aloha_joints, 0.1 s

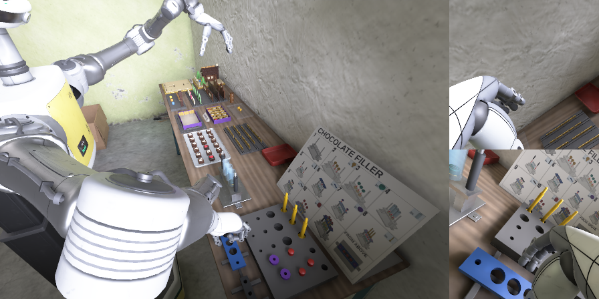R joints 84 76 -117 126 -156 47 -77, 491 -322 46, 0 0 -100, 100 0 0, 54, tips 13 16 134, 26 86 135, 7 86 135, -11 44 71. L joints 80 65 -42 112 73 -97 59, 656 249 473, 0 0 -100, -100 0 0, 104, tips 9 10 133, 25 -112 135, 6 -113 135, -11 -113 131. Torso joints 743. Base. Camera 371 -698 697, 24 76 -60, 94 -33 -4
[1.390, 1.140, -0.736, 1.961, 1.278, -1.694, 1.038, 1.00, 0.009, 0.010, 0.133, 0.025, -0.112, 0.135, 0.006, -0.113, 0.135, -0.011, -0.113, 0.131, 1.470, 1.329, -2.043, 2.197, -2.726, 0.827, -1.342, 0.52, 0.013, 0.016, 0.134, 0.026, 0.086, 0.135, 0.007, 0.086, 0.135, -0.011, 0.044, 0.071, 0.743, 0.000, 0.000, 0.000]

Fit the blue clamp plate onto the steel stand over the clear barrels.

[1.390, 1.140, -0.737, 1.960, 1.277, -1.694, 1.037, 1.00, 0.009, 0.010, 0.133, 0.025, -0.112, 0.135, 0.006, -0.113, 0.135, -0.011, -0.113, 0.131, 1.462, 1.324, -2.041, 2.190, -2.732, 0.825, -1.338, 0.52, 0.013, 0.016, 0.134, 0.026, 0.086, 0.135, 0.007, 0.086, 0.135, -0.011, 0.044, 0.071, 0.743, 0.000, 0.000, 0.000]
